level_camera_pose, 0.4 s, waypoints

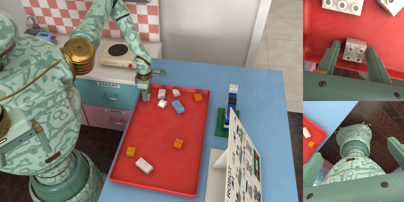R -305 490 297, 0 100 0, -75 0 -67, 110. L -80 939 926, 0 100 0, -20 0 -98, 44. Base. Camera 964, -4 73 69, 100 6 0
R424623324500600500425500433110 L480735482500600500480500402044 B500500500

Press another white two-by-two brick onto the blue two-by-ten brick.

L480735482500600500480500402004
